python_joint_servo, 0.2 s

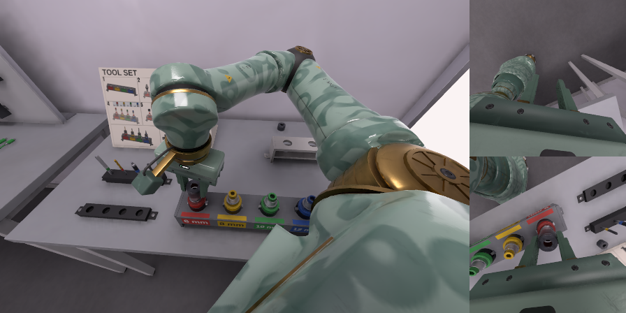R joints 108 44 -83 139 -120 110 -59, 350 -134 1007, 12 7 -99, 87 48 14, 35. L joints 151 95 -114 133 -133 146 -110, 308 399 1052, 0 0 -100, 100 -6 0, 35. Torso joints 274. Base. Head -46 46. Camera 149 -58 1310, 49 -50 -72, -72 -70 0
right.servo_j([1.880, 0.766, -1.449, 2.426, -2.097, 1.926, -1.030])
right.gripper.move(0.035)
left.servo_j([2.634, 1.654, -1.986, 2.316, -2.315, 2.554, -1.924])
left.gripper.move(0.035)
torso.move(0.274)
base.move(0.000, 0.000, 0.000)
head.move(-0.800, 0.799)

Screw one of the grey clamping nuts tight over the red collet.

right.servo_j([1.872, 0.765, -1.457, 2.428, -2.109, 1.919, -1.025])
right.gripper.move(0.025)
